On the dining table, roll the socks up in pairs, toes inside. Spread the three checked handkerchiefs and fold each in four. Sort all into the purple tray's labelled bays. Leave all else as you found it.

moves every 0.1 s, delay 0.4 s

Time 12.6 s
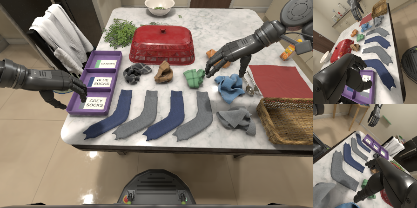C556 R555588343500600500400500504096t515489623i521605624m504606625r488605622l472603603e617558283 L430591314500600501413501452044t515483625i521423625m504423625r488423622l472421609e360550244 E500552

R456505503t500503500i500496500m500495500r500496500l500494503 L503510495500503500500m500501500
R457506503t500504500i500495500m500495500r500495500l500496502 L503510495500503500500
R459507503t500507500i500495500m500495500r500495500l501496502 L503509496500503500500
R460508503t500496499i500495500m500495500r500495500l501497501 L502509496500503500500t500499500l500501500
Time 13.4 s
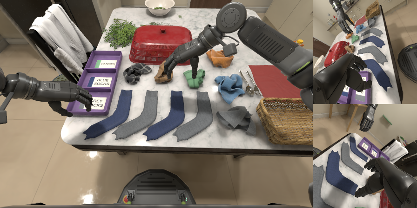C556 R520593346501600499400501504078t515500626i521592625m504595625r488594622l472596607e600561299 L432599311500600501409500459043t515482625i521424625m504424625r488424622l472421609e360551243 E500552

R468510501i500496500m500495500r500496500l500494501 L502510497500503500500m500501500
R469510501i500495500m500495500r500495500l500496500 L502510497500503500500m499500500
R471510502i500496500m500495500r500496500l500496500 L502510498500503500500i500501500m500501500
R472510502i500495500m500495500r500495500l500496500 L501510498500503501500
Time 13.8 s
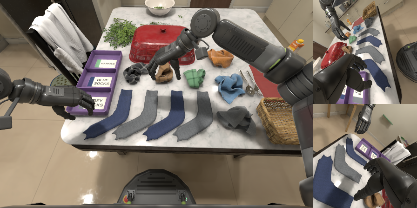C556 R504596347501600499400501504081t515492624i521587625m504589625r488587622l472591608e590562305 L432604309500600500407500462042t515482625i521425625m504424625r488424622l472422609e361551243 E500552

R474511501i500496500m500495500r500496500l500496500 L501510498500503501500
R475511500t500503501i500499500m500499500r500497500l500497500 L502511498500502500500
R477512500t500513502i500495499m500498499 L502511498
R478512501t500503500i500499500m500498500e480502503 L501511499500501500500
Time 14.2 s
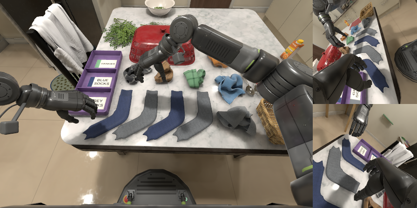C556 R489602349500600499400501504074t515492624i521580625m504582625r488581622l472583609e576565310 L433609309501600500406500467041t515481625i521425625m504425625r488424622l472422609e361553244 E500552

R479513501t500504499 L501511499
R480514500t500506499 L501511499
R480517500t500509499m500499500 L501511499
R481517500t500511500 L502511499
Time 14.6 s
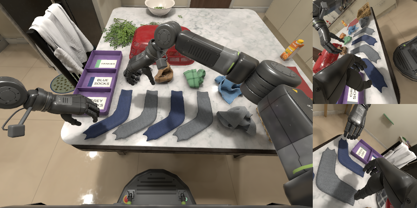C556 R480606349501600499400501504067t515496625i521577625m504579625r488577622l472579609e570566311 L433614308500600500405500469040t515481625i521426625m504426625r488424622l472422609e361554245 E500552

R482518500t500512500 L501512499
R483519500t500510500i500495500m500497500 L501512499
R485520500t501520497i500489498m500494499 L501512499
R487521500t500502500i500501500m500501500 L502512498
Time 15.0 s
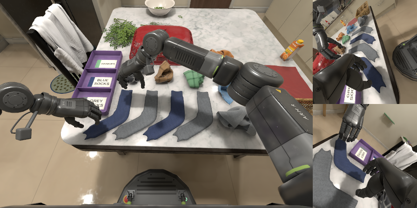C556 R471613350500600499400500504056t515505625i521576625m504577625r488577622l472579609e561568312 L433619308500600500405500470040t515481625i521426625m504426625r488424622l472422609e361556245 E500552

R488521500 L501513499
R489520499t499493501 L501512500
R494513499 L501507499
hold
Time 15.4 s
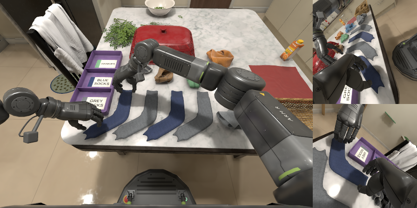C556 R463622350501600499400501504032t516524623i521569624m504573625r488577622l472579609e552573311 L434625308500600500405500470040t515481625i521426625m504426625r488424622l472422609e362558246 E500552

hold
hold
hold
hold
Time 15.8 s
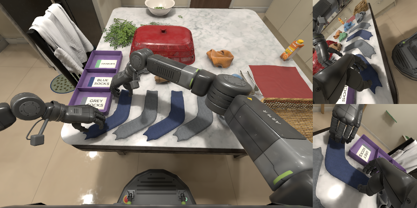C556 R459629350500600499400500504044t515518624i521576625m504576625r488577622l472579609e548576310 L434629308500600500405500470040t515481625i521426625m504426625r488424622l472422609e362560247 E500552

L501498499
hold
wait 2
R500501499 L501501499
R500505499 L501505499
